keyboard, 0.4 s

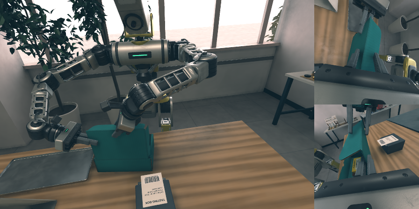R -264 406 473, 94 33 0, -1 2 -100, 6. L -173 357 480, -57 76 30, 3 -35 93, 41. Base. Camera 584, -3 48 88, 100 6 0

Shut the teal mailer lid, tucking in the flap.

R> a13 r3 w7 z44 L> x1
